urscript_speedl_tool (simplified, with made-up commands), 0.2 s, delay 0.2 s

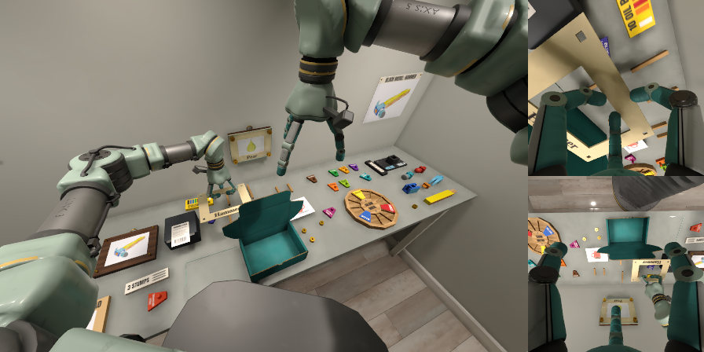R 88 230 333, 0 100 0, -98 0 18, 142, tips 0 -82 147, 71 41 147, -71 41 147. L -173 553 500, 0 100 1, -35 -1 94, 34, tips 0 30 134, 19 -13 132, -19 -12 132. Base. Camera 694, 0 67 74, 100 0 0

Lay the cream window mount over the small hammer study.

right: speedl(in_tool([0.000, 0.000, 0.000, 0.00, 0.00, 0.00]), a=5)
right: rq_move(0)
right: set_thumb([0.000, 0.000, 0.000])
right: set_index([0.000, 0.000, 0.000])
right: set_middle([0.000, 0.000, 0.000])
left: speedl(in_tool([0.214, 0.004, 0.000, -0.03, 0.02, 0.00]), a=5)
left: rq_move(221)
left: set_thumb([0.000, 0.000, 0.000])
left: set_index([0.000, 0.000, 0.000])
left: set_middle([0.000, 0.000, 0.000])
set_base([0.000, 0.000, 0.00])
